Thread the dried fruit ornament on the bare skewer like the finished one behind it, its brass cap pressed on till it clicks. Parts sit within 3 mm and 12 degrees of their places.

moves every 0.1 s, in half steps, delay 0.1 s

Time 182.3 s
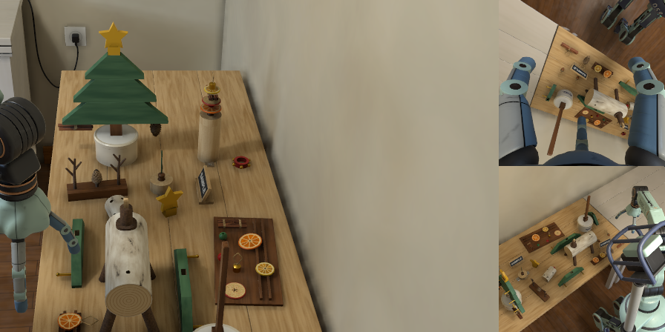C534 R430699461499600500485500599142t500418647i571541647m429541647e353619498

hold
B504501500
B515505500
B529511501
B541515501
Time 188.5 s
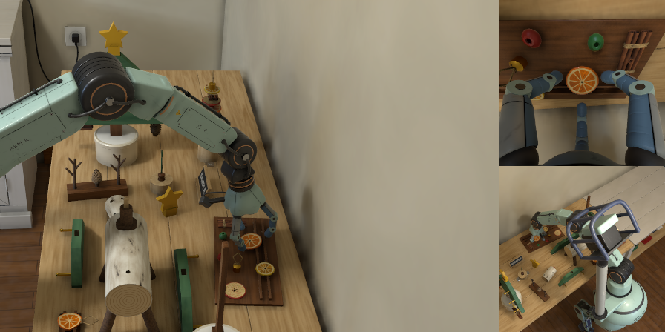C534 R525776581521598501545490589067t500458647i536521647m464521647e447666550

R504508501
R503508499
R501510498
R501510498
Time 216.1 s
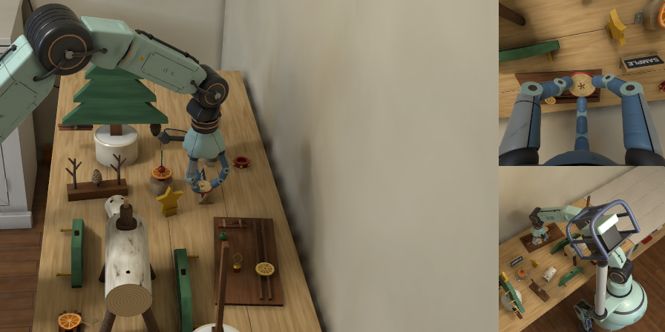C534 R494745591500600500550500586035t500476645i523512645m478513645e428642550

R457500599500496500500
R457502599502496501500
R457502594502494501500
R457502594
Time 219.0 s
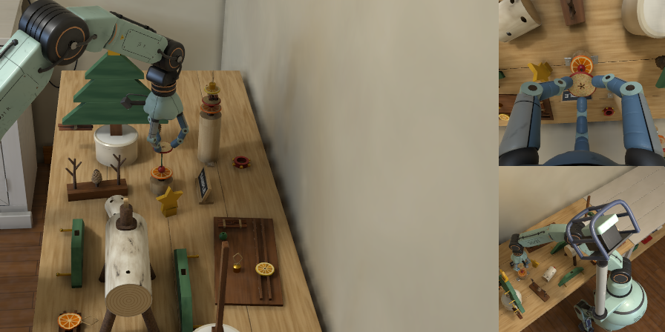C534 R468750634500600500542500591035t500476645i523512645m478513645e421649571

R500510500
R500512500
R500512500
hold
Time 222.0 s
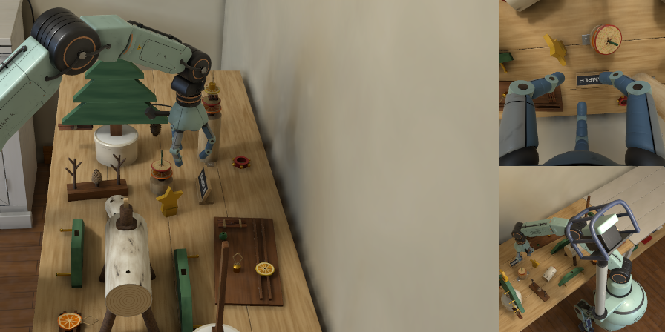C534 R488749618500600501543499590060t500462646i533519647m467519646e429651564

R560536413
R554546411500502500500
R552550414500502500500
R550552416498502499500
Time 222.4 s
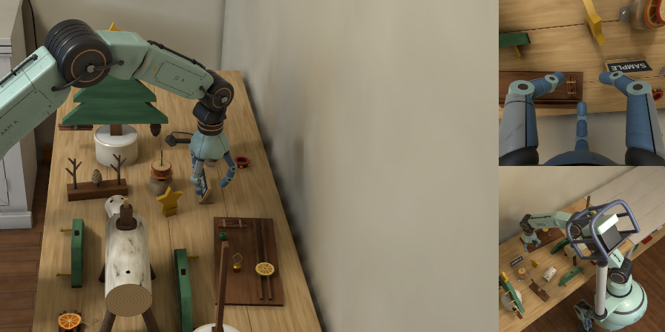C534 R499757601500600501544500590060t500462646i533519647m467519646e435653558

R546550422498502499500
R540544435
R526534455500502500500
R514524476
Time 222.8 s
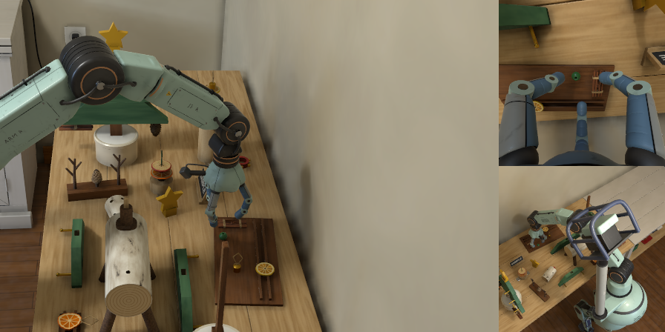C534 R508768586500600500545500589060t500462646i533519647m467519646e442658552

R504514491
R501506498
R500502500
hold
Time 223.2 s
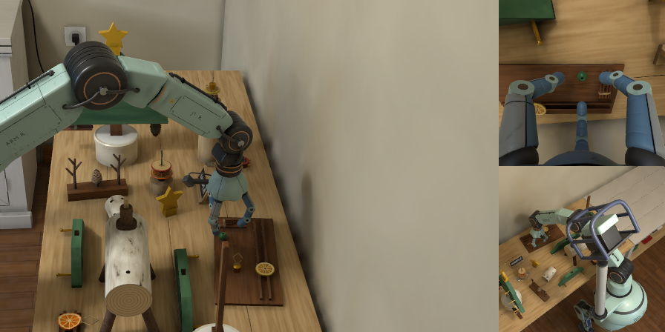C534 R509770584500600500546500589060t500462646i533519647m467519646e444660551

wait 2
R500506500t500512500i489494500m510494500
R502516501
R501526503t500512500i489494500m510494500
R499532502t500502499i497498499m502499499
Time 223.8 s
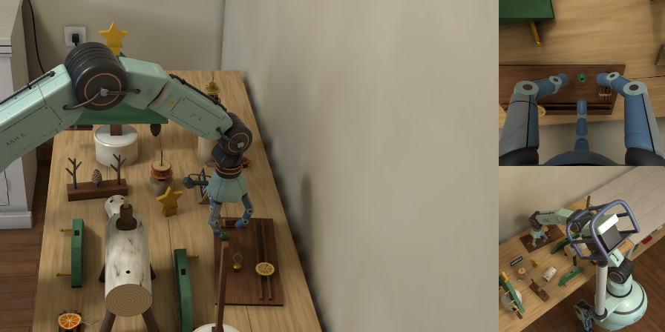C534 R509772584500600500546500589045t500470647i526515647m473516647e444661551

R500532500t500505499i493496498m506496498
R500528500t500501500i498499500m501499500
R500520500t500504499i495497498m505497499
R500512500t500501501i500500501m502499501
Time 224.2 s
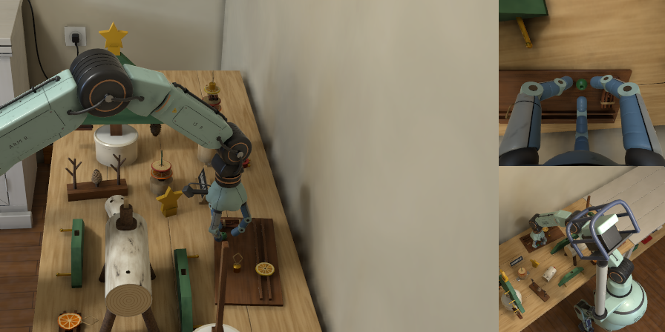C534 R509778584500600500546500589031t500476646i520512646m479512645e446665552

Rt500502499i498498499m502499499
Rt500500501i501500501m500500501
R500500500t500502499i497498499m503499499
Rt500498501i501501501m498501501
Rt500502499i496498499m503498499
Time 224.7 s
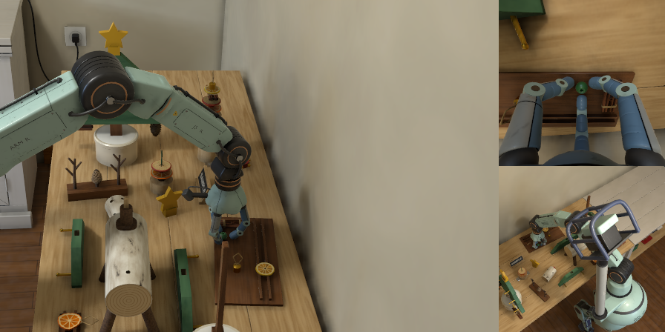C534 R509780584500600500546500589027t500478646i518510646m481511646e446666553

Rt500503501i497499501m502499501
R500502500
Rt500503501i497498501m503499501
Rt500505500i496498500m504498500
Rt500505500i496497500m504497500
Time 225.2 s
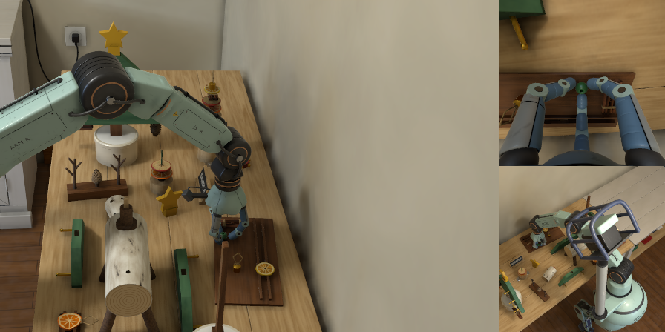C534 R509780584500600500546500589020t500481647i514509647m484510647e446666553

Rt500505500i495497500m504497500
Rt500502499i496497498m503498498
Rt500506496i492495495m508496495
Rt500509495i489493492m512493493
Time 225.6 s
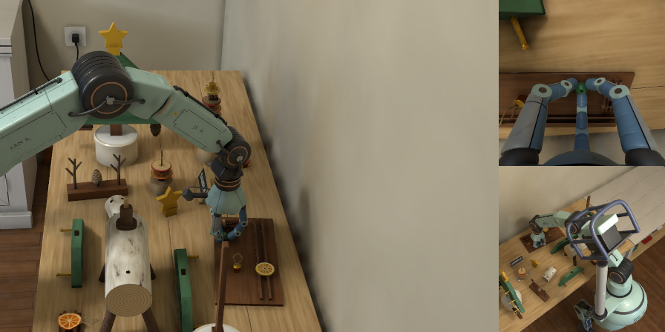C534 R509780584500600500546500589016t500483648i513508648m485509647e446666553

R500498500m511494494
R499492502i490494494
R497480508
R491466516
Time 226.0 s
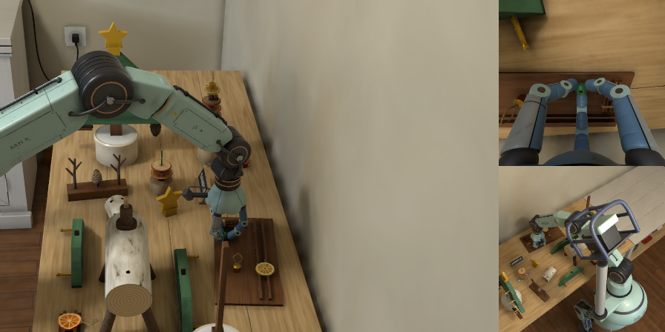C534 R509779584500600500546500589015t500484646i512507646m486508646e446665553

R481452538
R469442559
R463438572
R461440578
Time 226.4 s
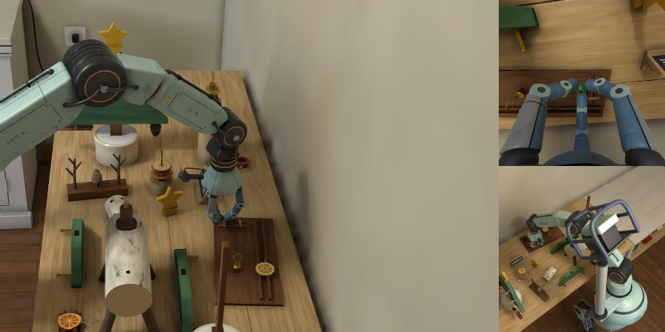C534 R504768594500600500546500589015t500484646i512507646m486508646e440659556

R455442580
R448444583500502500500
R440454577
R434458576
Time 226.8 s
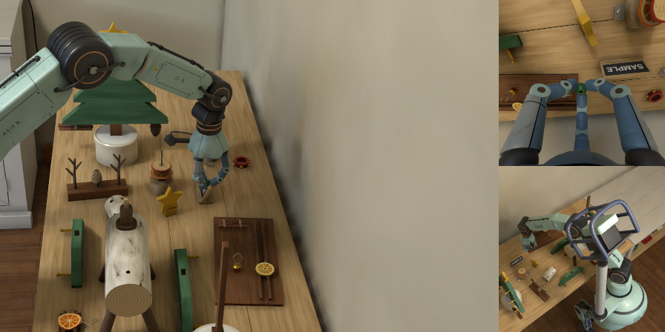C534 R494756612501600500547500588015t500484646i512507646m486508646e432654563

R427466571i491493495
R421474569
R425482560
R433488551
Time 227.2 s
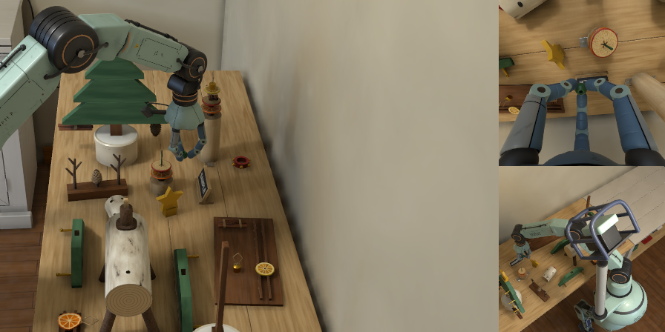C534 R480749625501600500547500588015t500484646i512507646m486508646e426650567

R455496534
R475504519
R490506508
R498504503
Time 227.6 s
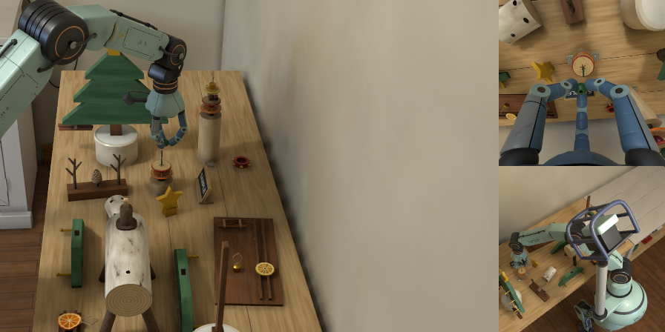C534 R469748634501600500547500588015t500484646i512507646m486508646e421649570

R500502500
hold
hold
hold
R500502500
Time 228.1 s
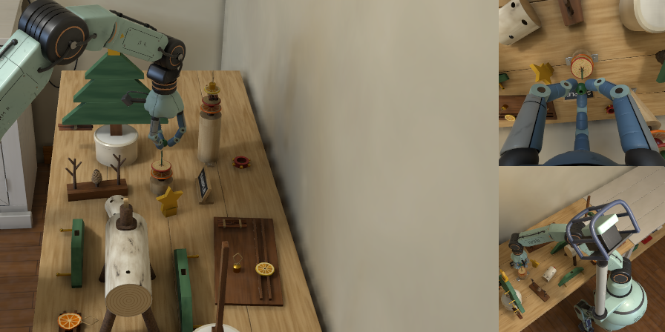C534 R469749634500600500547500588015t500484646i512507646m486508646e421649570

R496506502
R494510501
R494510501
R494510501
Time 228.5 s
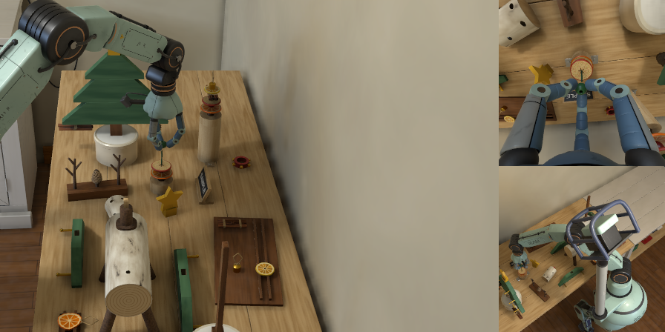C534 R468750634500600500547500588015t500484646i512507646m486508646e421649571

R497510501
R500510500
R500512500
R500512500
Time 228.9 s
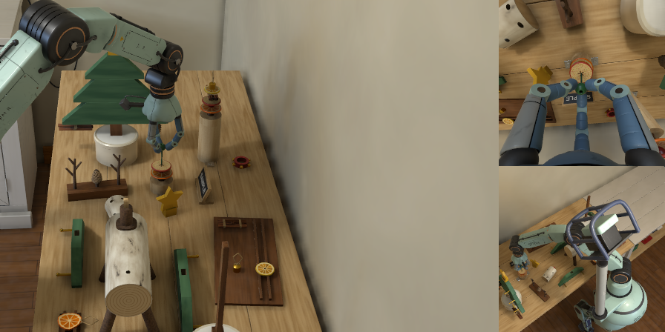C534 R467752634500600500547500588015t500484646i512507646m486508646e421650571

R500512500
R500510500
R500510500
R500510500
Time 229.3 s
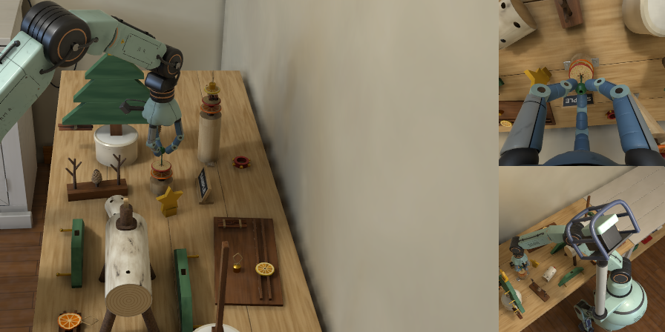C534 R467755634500600500547500588015t500484646i512507646m486508646e422651572

R500512500
R500512500
R500512500
R500510500
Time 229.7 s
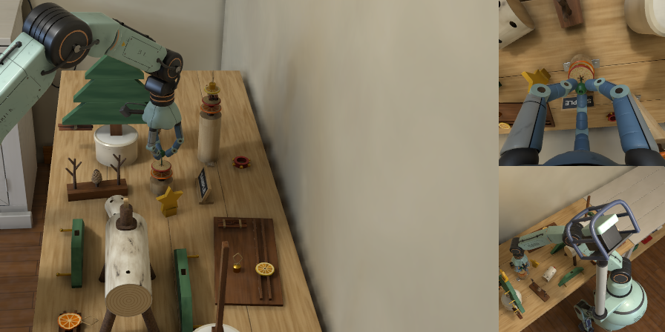C534 R467758634500600500547500588015t500484646i512507646m486508646e422652573

R500510500
R500512500
R500512500
R500512500
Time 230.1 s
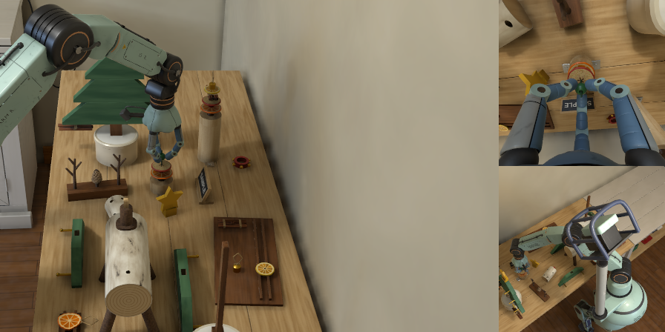C534 R467760634500600500547500588015t500484646i512507646m486508646e423653573

R500510500
R500510500t500509495i492493495m509494495
R500510500
R500508500
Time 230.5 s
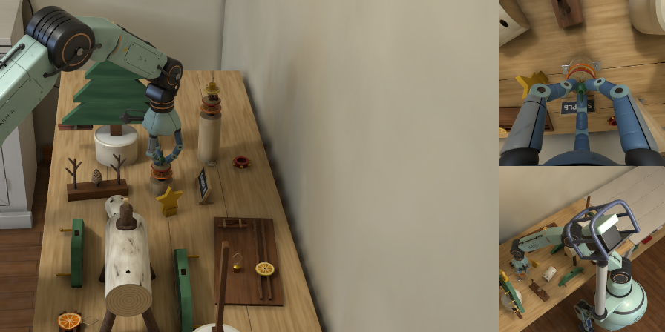C534 R467762634500600500547500588015t500484646i512507646m486508646e423654574

R500504500
hold
hold
R500502500t500507497i493495496m507496496
Rt500502499i498498499m502499499
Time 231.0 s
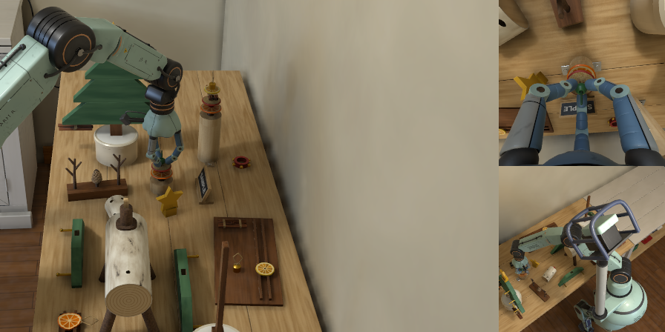C534 R467763634500600500547500588015t500484646i512507646m486508646e424654574

Rt500499500i501500500m499501500
Rt500497500i503501500m497501500
R500496500t500495500i504502500m496502500
R501492498t500483500i516510500m486508500
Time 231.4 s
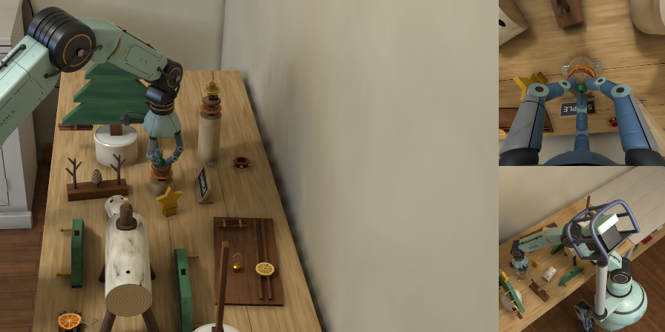C534 R467763634500600500547500588019t500481646i514508646m484509646e424654574

R508482496t500486500i514509500
R521474490m490506500
R546472478500506500500t500498500
R569476467500512500500
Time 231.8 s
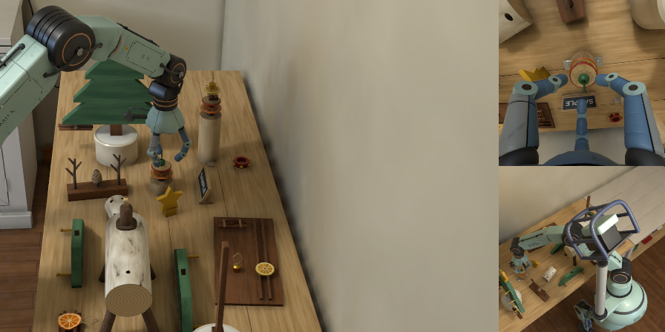C534 R473758632500600500548500588050t500467646i528517646m472516646e425653572

R584482458500516500500
R588486453500518500500
R589494445500520500500
R583502438500520500500
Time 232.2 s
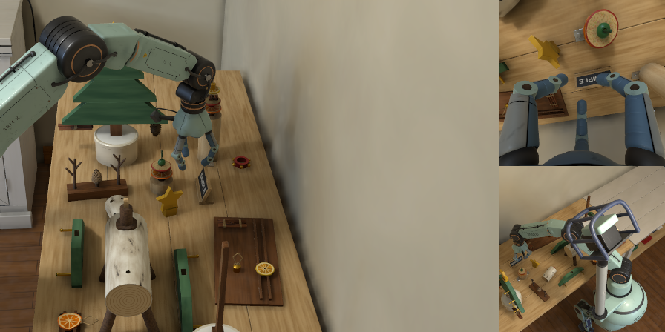C534 R491755622500600500559500581050t500467646i529517646m471517646e432658567

R579512431498522499500
R571520428498522499500
R565528426501520498500
R558538426500520500500
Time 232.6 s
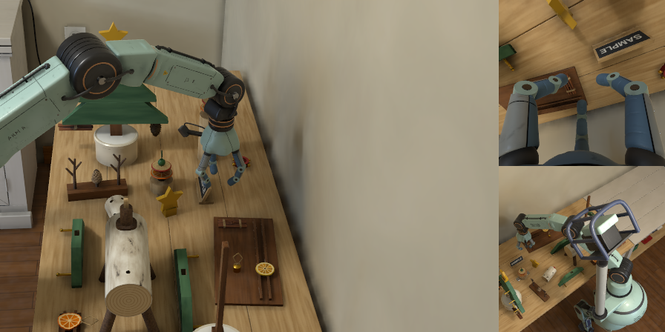C534 R507759606500600500572500570050t500467646i529517646m471517646e440663561

R547542438498520499500
R532546457498520499500
R519538476501518498500
R507526493501516498500
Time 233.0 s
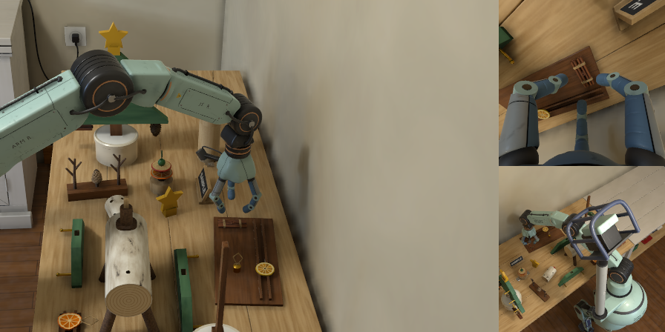C534 R515768596500600500580501560050t500467646i529517646m471517646e445668558

R500512500
R499506502
hold
hold
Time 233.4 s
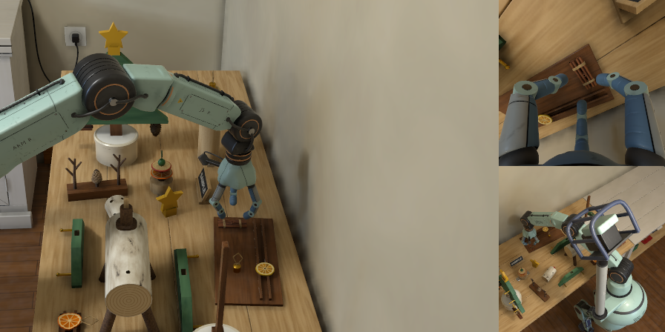C534 R515770596500600500583500556050t500467646i529517646m471517646e446670557

hold
R500510500
R499522497
R499536497500498500500
R501540498
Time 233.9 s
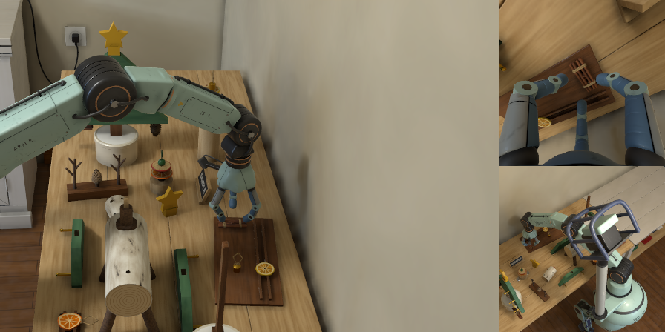C534 R515773596500600500583500556050t500467646i529517646m471517646e447671558

R500534500
R500526500
R500512500
hold
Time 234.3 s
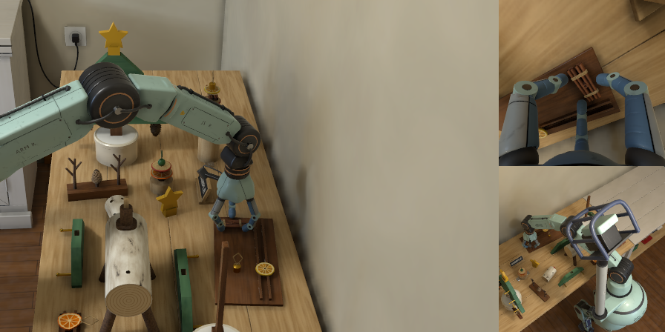C534 R515780595500600500583500556050t500467646i529517646m471517646e448675558

hold
R500500500t500504500i496498500m503498500
R500502500
Rt500504500i496498500m503498500
Rt500504500i496498500m503498500
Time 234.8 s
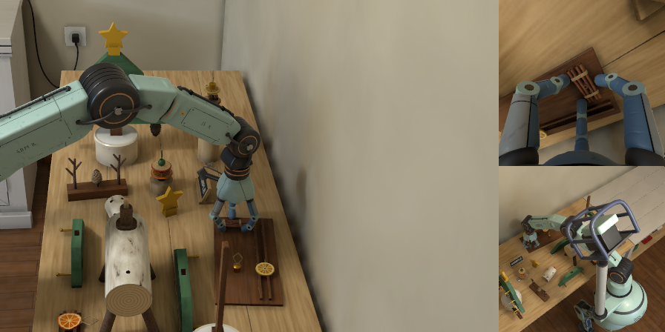C534 R515780595500600500583500556044t500471646i526515646m473515646e448675558

Rt500504500i496498500m503498500
Rt500504500i496498500m503498500
Rt500504500i501500500m504498500
Rt500499500i501500500
Rm504498500
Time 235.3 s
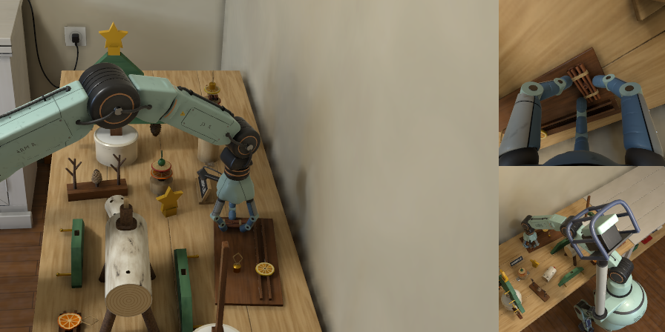C534 R515780595500600500583500556037t500475647i524514647m476513646e448675558

Rm504498500
Rm504498500
Rt500501500i498499500m501500500
Rt500505499i493496498m505498498
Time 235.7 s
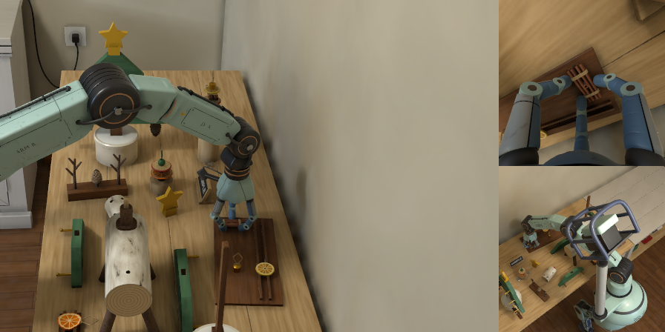C534 R515780595500600500583500556036t500473646i525514647m480511647e448675558

R500498500t500507497i490495496m507497496
R500494500t500506498
R500488500t500505498i490495496m507497497
R499482502500498500500i491494497m506500499
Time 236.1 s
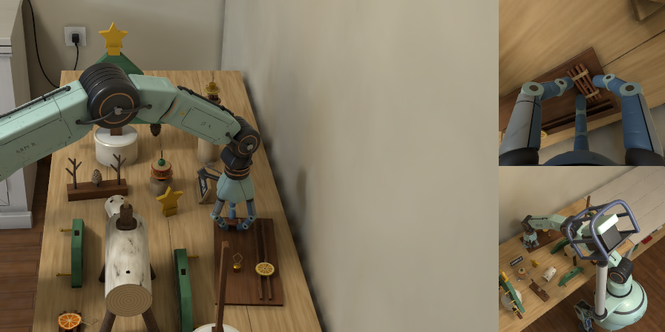C534 R515780595500600500583500556030t500478645i524514646m482508645e448675558

R496476509500492500500
R494470515499486502500m505502500
R490466525499480502500
R487462533500472500500
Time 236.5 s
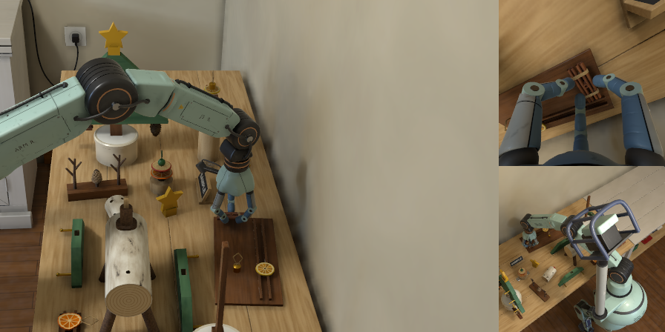C534 R514775597500600500579500561029t500479645i524514647m483506645e447672559

R483460539500468500500
R481460542500468500500t500502500m505503498
R475462544500466500500
R472464544500464500500
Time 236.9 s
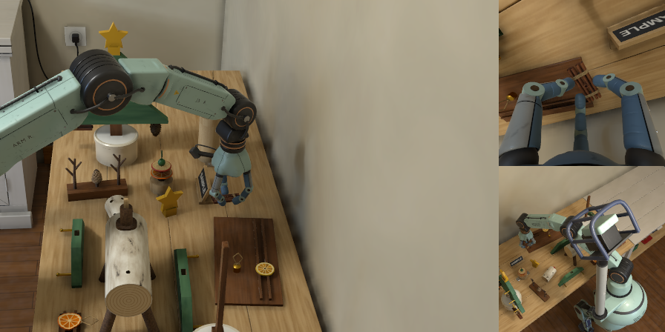C534 R510765607500600500561500579028t500479645i524514647m484507645e442668563

R466468542500464500500
R462470542500464500500
R457472541500462500500
R455476537500464500500
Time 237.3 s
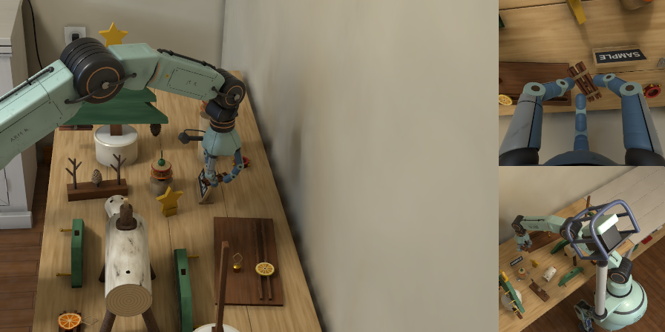C534 R502758616500600500537500593029t500479645i525514647m484507644e437663566

R454478536500464500500m505504499
R452478538499462502500
R451480537499462502500m504500499
R450482534500464500500
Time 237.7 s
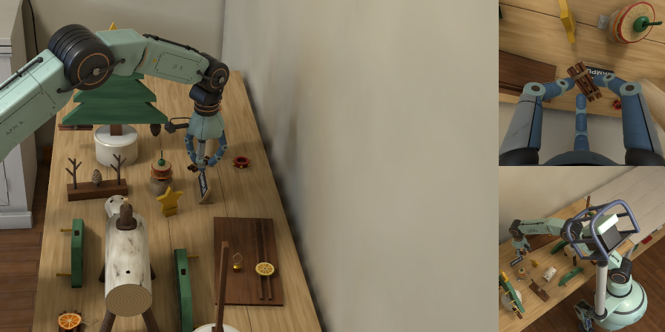C534 R492753624500600499510501600029t500479645i525514647m484508644e432658569

R450482534500464500500
R450484534500464500500
R454486532502464501500
R459488528501464503500
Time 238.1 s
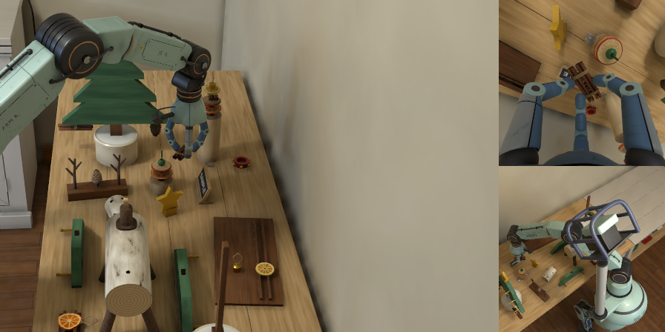C534 R481750631501600500482500598028t500479645i525514647m484506644e426654571

R466490525500464500500
R472494520500466500500
R481500514500468500500
R491504506500468500500
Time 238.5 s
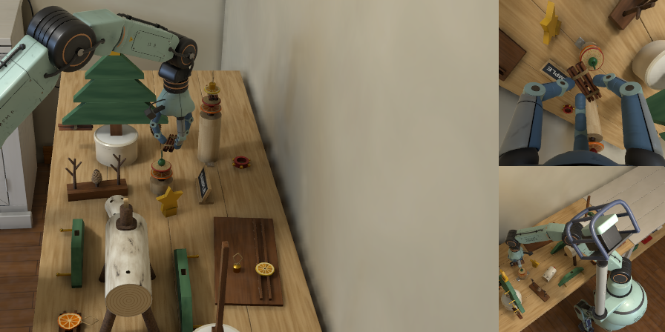C534 R474748636500600500457500590028t500479645i525514647m484506644e424653573

R496504502500468500500
R499504502500472500500
R500502500500484500500
R500502500
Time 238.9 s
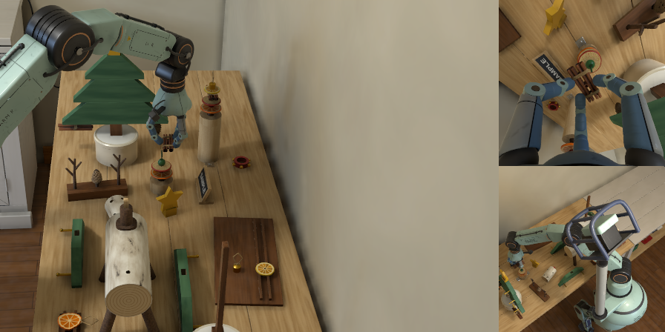C534 R473749637500600500438500579028t500479645i525514647m484506644e423653573

hold
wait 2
R498500499
R495502497500498500500
R492504497
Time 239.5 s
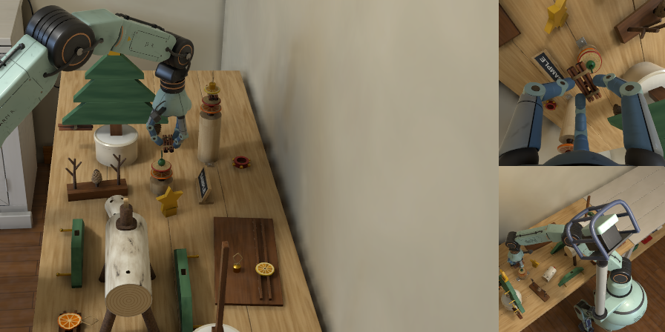C534 R473749636500600500438500578028t500479645i525514647m484506644e423653573

R491504496
R491506496
R492506497500498500500
R492506497
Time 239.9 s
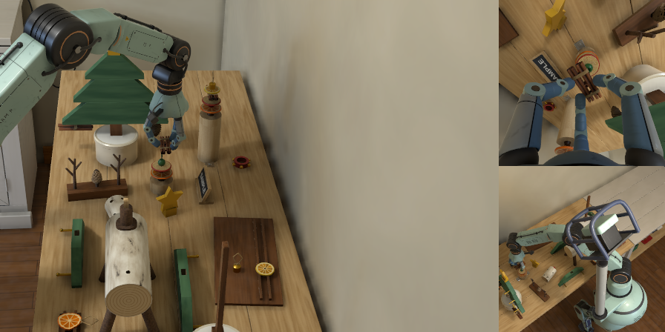C534 R471750636500600500437500578028t500479645i525514647m484506644e423652572

R491504496t500502499m505502499
R492506497
R497508498
R500510500
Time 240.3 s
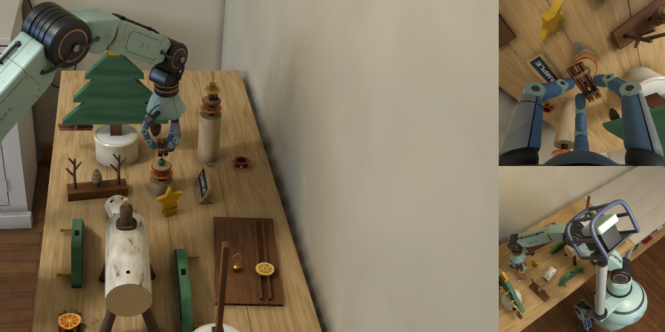C534 R470751635500600500436500577028t500479645i525514647m484507644e422651572

R500510500
R500510500
R500510500
R500512500
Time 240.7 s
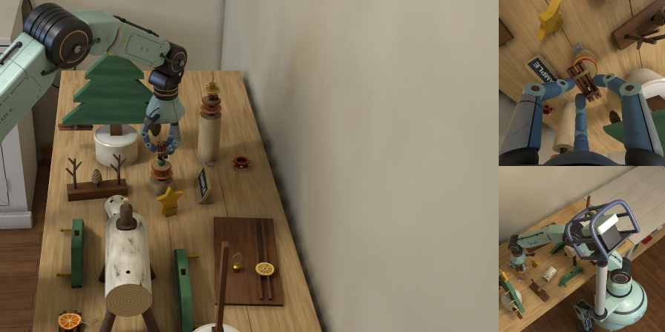C534 R470754635500600500436500577028t500479645i525514647m484507644e423652572

R500512500
R500510500
R500510500
R500510500
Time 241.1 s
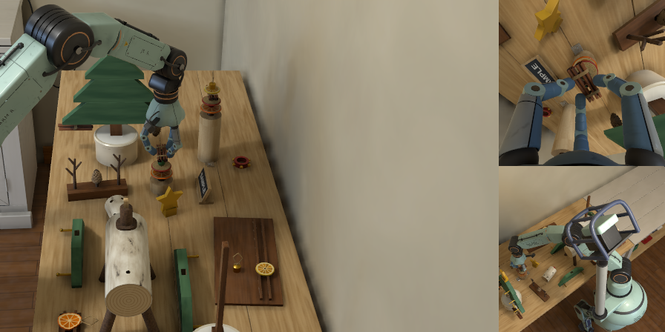C534 R470756635500600500436500577028t500479645i525514647m484507644e423653573

R500510500
R500510500
R500510500
R500508500
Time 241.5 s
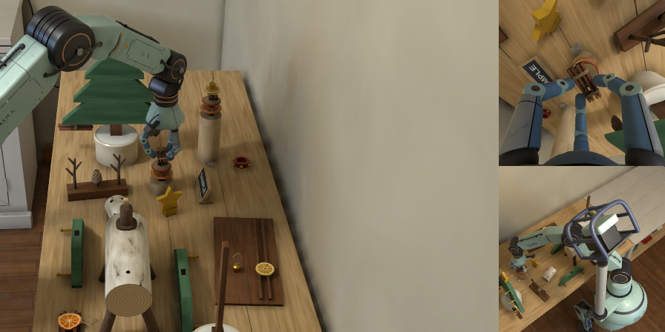C534 R470758635500600500436500577028t500479645i525514647m484507644e423654573

hold
hold
hold
R500502500t500501499i495497498m503501499
Rt500499500i499500500m501500500
